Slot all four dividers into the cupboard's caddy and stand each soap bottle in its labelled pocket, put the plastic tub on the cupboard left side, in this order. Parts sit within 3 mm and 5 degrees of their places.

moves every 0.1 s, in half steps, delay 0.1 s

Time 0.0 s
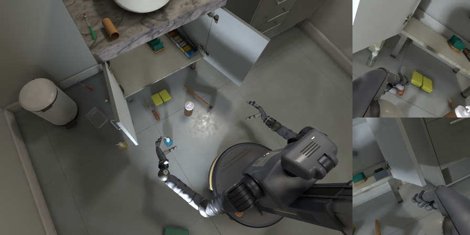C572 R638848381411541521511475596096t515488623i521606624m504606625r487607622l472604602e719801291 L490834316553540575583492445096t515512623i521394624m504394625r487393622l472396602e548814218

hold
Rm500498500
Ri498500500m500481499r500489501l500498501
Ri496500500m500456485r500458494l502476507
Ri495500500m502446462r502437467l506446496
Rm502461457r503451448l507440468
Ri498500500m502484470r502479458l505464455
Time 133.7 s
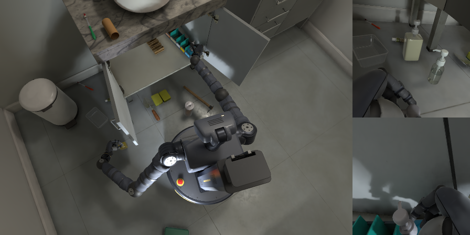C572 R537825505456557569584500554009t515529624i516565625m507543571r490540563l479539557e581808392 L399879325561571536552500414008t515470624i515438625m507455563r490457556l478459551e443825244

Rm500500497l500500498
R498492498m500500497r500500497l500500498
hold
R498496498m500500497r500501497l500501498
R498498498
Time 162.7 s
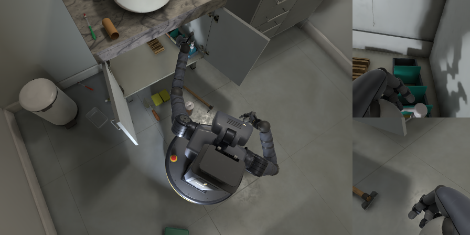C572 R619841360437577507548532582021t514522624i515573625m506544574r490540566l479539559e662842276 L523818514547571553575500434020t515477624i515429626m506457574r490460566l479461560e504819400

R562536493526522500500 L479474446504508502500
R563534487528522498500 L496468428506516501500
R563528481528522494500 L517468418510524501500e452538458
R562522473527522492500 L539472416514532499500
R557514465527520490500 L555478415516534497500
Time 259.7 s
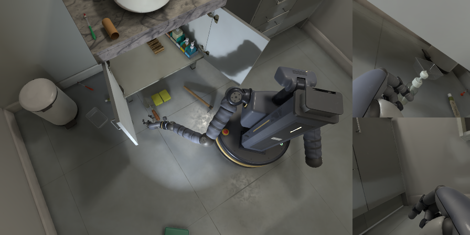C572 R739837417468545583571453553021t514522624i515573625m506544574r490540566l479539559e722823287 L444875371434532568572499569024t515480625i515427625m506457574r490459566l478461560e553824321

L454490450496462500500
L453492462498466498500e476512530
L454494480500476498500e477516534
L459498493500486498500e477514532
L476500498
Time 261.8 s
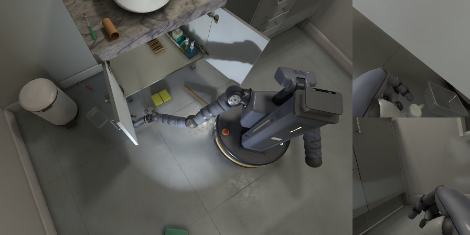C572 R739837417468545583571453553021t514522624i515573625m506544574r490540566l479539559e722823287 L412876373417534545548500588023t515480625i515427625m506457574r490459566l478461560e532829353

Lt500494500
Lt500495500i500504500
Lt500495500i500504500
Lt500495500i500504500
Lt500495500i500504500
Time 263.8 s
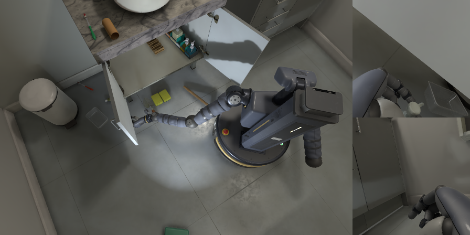C572 R739837417468545583571453553021t514522624i515573625m506544574r490540566l479539559e722823287 L412876373417534545548500588007t515467624i515435625m506456564r490459557l478459552e532829353

hold
Lr499498499
hold
L500498498
L500496498
L502494500
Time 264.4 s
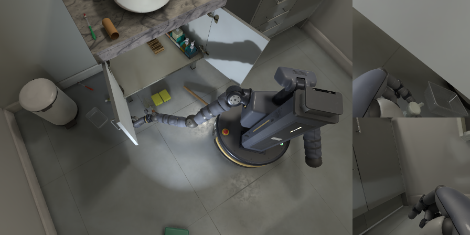C572 R739837417468545583571453553021t514522624i515573625m506544574r490540566l479539559e722823287 L411876373417534545548500588007t515467624i515435625m506455563r490457556l478458551e532829353

L506490501
L512488501500502500500
L522488502500506500500
L532488503500512500500
L543486506500516500500
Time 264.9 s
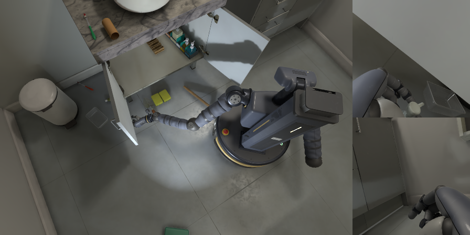C572 R739837417468545583571453553021t514522624i515573625m506544574r490540566l479539559e722823287 L415874374419534548551500586007t515467624i515435625m506455563r490457556l478458551e534829347

L549488508500522500500
L553488512500528500500
L555488511500534500500
L551488514500536500500
L547486514500538500500
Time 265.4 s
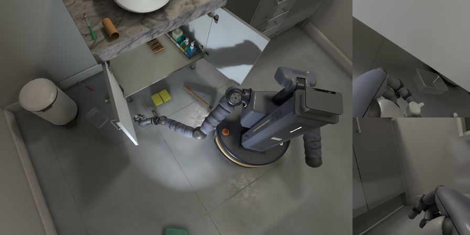C572 R739837417468545583571453553021t514522624i515573625m506544574r490540566l479539559e722823287 L430870377433535566570500571007t515467624i515435625m506455563r490457556l478458551e544826331

L544484518502538502500
L542482519500538502500
L540482521500540500500
L540478523500540500500
L542480527500538500500
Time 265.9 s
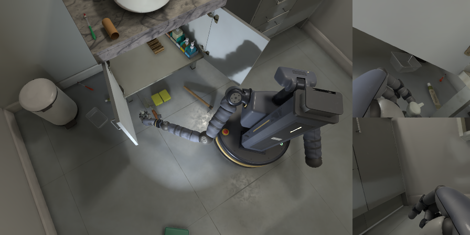C572 R739837417468545583571453553021t514522624i515573625m506544574r490540566l479539559e722823287 L442866383461534585591500542007t515467624i515435625m506455563r490457556l478458551e554829324

L545474530500538500500
L545472534500538500500
L545470538502538500500
L548470542502538500500
L550468546500538500500
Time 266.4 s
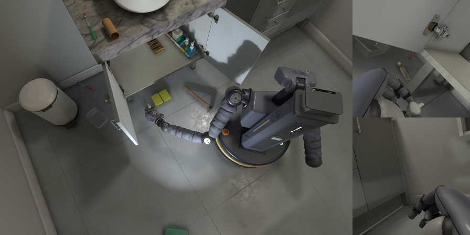C572 R739837417468545583571453553021t514522624i515573625m506544574r490540566l479539559e722823287 L456859393493534594600500507007t515467624i515435625m506455563r490457556l478458551e558831324

L553462552500540500500
L555460558500538500500
L559458561500536500500
L562456565500534500500e481478494
L564454567502534500500e482486502
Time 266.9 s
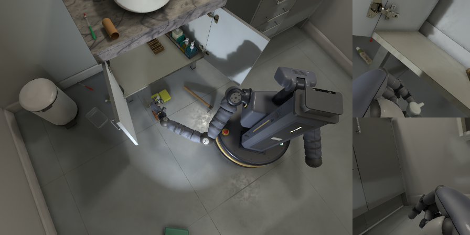C572 R739837417468545583571453553021t514522624i515573625m506544574r490540566l479539559e722823287 L475847410529535589595500470007t515467624i515435625m506455563r490457556l478458551e554826322

L564452567502532500500e487500511
L564450567500528500500e491512517
L566446567500524500500e489506513
L566444565500522500500e487506515
L567442563500520500500e483500513
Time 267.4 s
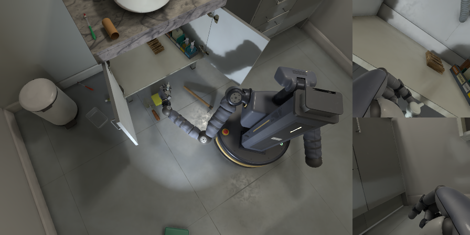C572 R739837417468545583571453553021t514522624i515573625m506544574r490540566l479539559e722823287 L492835426549534580585500448007t515467624i515435625m506455563r490457556l478458551e551827324

L567440561500518500500e483502515
L565440557500516500500e482502520
L563442555502514500500e478498520
L556446549502512500500e480506526
L550454542500510500500e480506526
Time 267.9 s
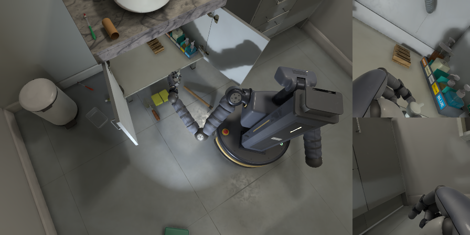C572 R739837417468545583571453553021t514522624i515573625m506544574r490540566l479539559e722823287 L512818443561534571576500435007t515467624i515435625m506455563r490457556l478458551e545827330

L539462533500508500500
L530472524500506500500
L519482514500504500500
L511488509
L504494504
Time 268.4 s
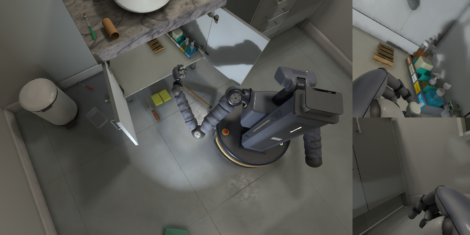C572 R739837417468545583571453553021t514522624i515573625m506544574r490540566l479539559e722823287 L519811449565535568572500431007t515467624i515435625m506455563r490457556l478458551e541826333

hold
Lt503489497
hold
hold
hold
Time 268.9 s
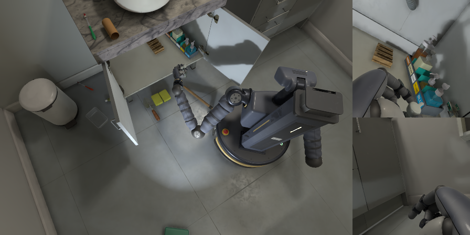C572 R739837417468545583571453553021t514522624i515573625m506544574r490540566l479539559e722823287 L519811449565535568573500431007t517467624i515435625m506455563r490457556l478458551e541826333

hold
hold
hold
L498498504
L497498508t500488497
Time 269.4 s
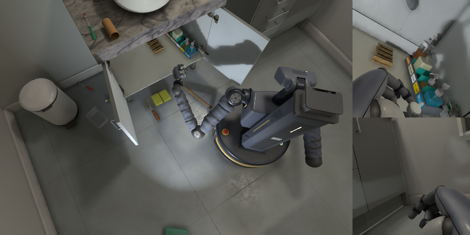C572 R739837417468545583571453553021t514522624i515573625m506544574r490540566l479539559e722823287 L519811449565534568573500431007t517467624i515435625m506455563r490457556l478458551e541826333

L494496519500502500500
L488492529500504500500
L482488544500506500500
L475486558500506500500
L470482575500510500500
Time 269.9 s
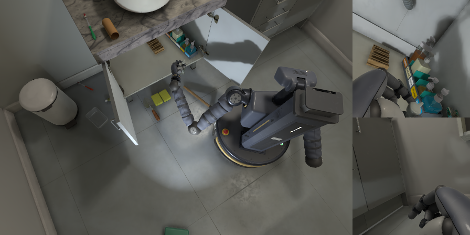C572 R739837417468545583571453553021t514522624i515573625m506544574r490540566l479539559e722823287 L515808459567534565570500428007t516467625i515435625m506455563r490457556l478458551e532823343

L465476585500512500500
L464472593500516500500
L466470597500518500500
L468466599500518500500e451440608
L474464601500518500500
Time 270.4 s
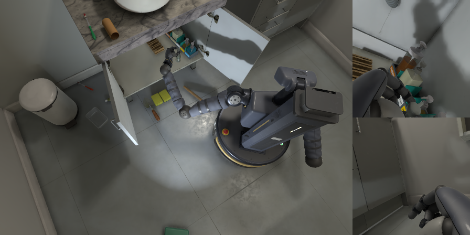C572 R739837417468545583571453553021t514522624i515573625m506544574r490540566l479539559e722823287 L507802481576534555558500419007t515467625i515435625m506455563r490457556l478458551e520816365

L482462600500516500500
L490462597500512500500
L501466588500506502500
L511470581e489400559
L518474577500494500500e494394543
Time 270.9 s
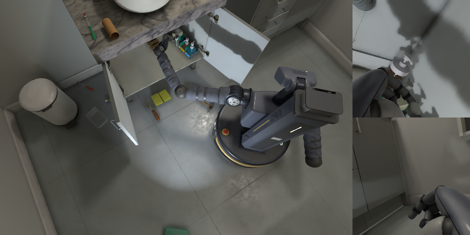C572 R739837417468545583571453553021t514522624i515573625m506544574r490540566l479539559e722823287 L505791509583534545548500412007t515467625i515435625m506455563r490457556l478458551e512789395

L526478574500488500500
L532486566500482500500
L537492553500480500500e503466514
L535500539498482498500e501492508
L528500528498486500500
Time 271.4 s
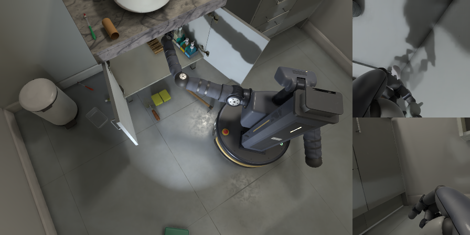C572 R739837417468545583571453553021t514522624i515573625m506544574r490540566l479539559e722823287 L512787524576534555558500419007t515467625i515435625m506455563r490457556l478458551e513773401

L519498516500490500500
L511500507502494500500
L504500504
hold
L500498500
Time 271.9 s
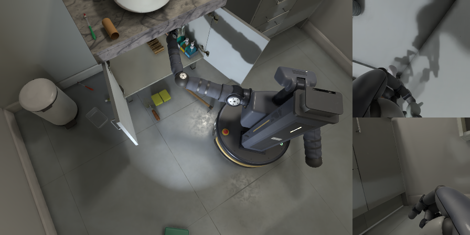C572 R739837417468545583571453553021t514522624i515573625m506544574r490540566l479539559e722823287 L516787527573534560564500423007t515467625i515435625m506455563r490457556l478458551e513773401

hold
hold
hold
hold
hold
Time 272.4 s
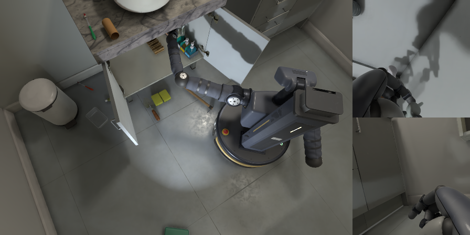C572 R739837417468545583571453553021t514522624i515573625m506544574r490540566l479539559e722823287 L516787527573534560563500423007t515467625i515435625m506455563r490457556l478458551e513773401

L500500500
Le498510498
hold
hold
Le498504498
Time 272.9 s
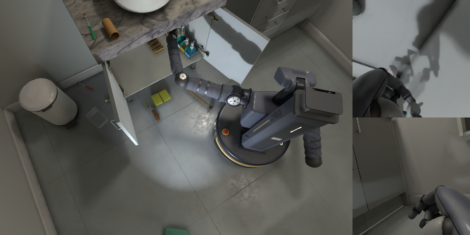C572 R739836417468545583571453553021t514522624i515573625m506544574r490540566l479539559e722823287 L516787527573534560564500423007t515467625i515435625m506455563r490457556l478458551e513774401

Lt502487496
hold
Le498502498
hold
Le498502498
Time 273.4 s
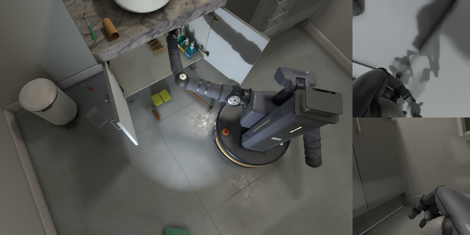C572 R739837417468545583571453553021t514522624i515573625m506544574r490540566l479539559e722823287 L516787527572534560564500423007t516467624i515435625m506455563r490457556l478458551e513775401

Le498502498
Le498502498
hold
hold
hold
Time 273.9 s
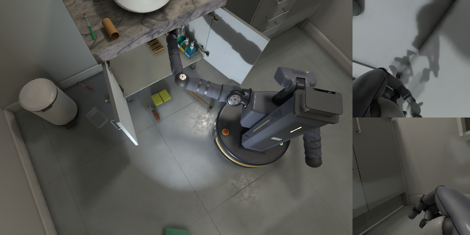C572 R739837417468545583571453553021t514522624i515573625m506544574r490540566l479539559e722823287 L516787527573534560564500423007t516467624i515435625m506455563r490457556l478458551e513775401

hold
L500498500500498500500
L502500500500496500500
L504500500500494500500
L502500498498490500500
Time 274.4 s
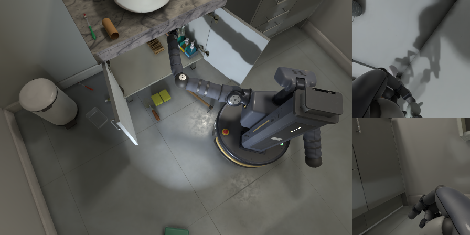C572 R739837417468545583571453553021t514522624i515573625m506544574r490540566l479539559e722823287 L516787527571534561565500424007t516467624i515435625m506455563r490457556l478458551e513775401

L504498498500488500500
L504500500500488500500
L504500500500488500500
L504496500500490500500
L504496500502492500500
